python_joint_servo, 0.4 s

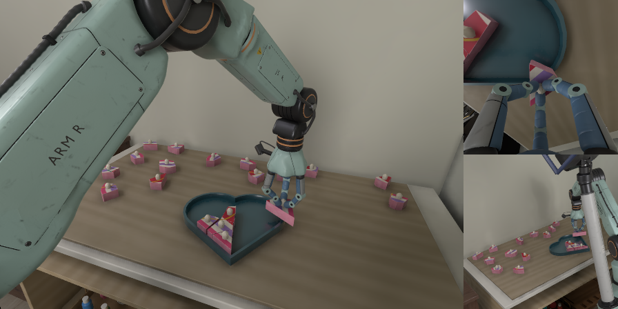R joints 23 31 83 6 56 33, 505 -221 77, 1 0 -100, 51 -86 1, 8, tips 0 -12 143, 11 5 143, -11 6 143. Torso joints 164. Base. Camera -73 -270 452, 87 28 -40, 32 -95 2
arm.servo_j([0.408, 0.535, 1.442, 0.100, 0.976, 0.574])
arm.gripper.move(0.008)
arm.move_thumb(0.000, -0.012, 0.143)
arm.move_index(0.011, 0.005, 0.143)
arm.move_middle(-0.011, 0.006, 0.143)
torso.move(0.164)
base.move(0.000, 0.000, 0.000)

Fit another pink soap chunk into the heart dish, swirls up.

arm.servo_j([0.365, 0.320, 1.814, 0.111, 0.827, 1.139])
arm.gripper.move(0.000)
arm.move_thumb(0.000, 0.003, 0.134)
arm.move_index(-0.012, -0.005, 0.128)
arm.move_middle(0.012, -0.005, 0.128)
